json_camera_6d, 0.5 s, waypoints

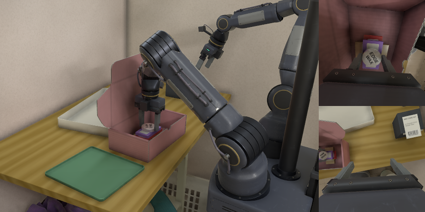R 186 -166 1548, -38 75 54, 52 -30 80, 110. L -40 77 1394, -4 93 37, 85 23 -47, 57. Base. Camera 1504, 4 -93 -38
{"right": {"position": [0.186, -0.166, 1.548], "rotation": [-0.762, -0.585, 0.275, 0.522, -0.305, 0.797], "gripper": 0.110}, "left": {"position": [-0.040, 0.077, 1.394], "rotation": [0.518, -0.301, 0.801, 0.855, 0.226, -0.467], "gripper": 0.057}, "base": [0.000, 0.000, 0.000]}

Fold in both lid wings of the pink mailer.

{"right": {"position": [0.178, -0.168, 1.546], "rotation": [-0.800, -0.551, 0.235, 0.461, -0.315, 0.830], "gripper": 0.070}, "left": {"position": [-0.040, 0.061, 1.388], "rotation": [0.518, -0.305, 0.799, 0.854, 0.229, -0.467], "gripper": 0.067}, "base": [0.000, 0.000, 0.000]}
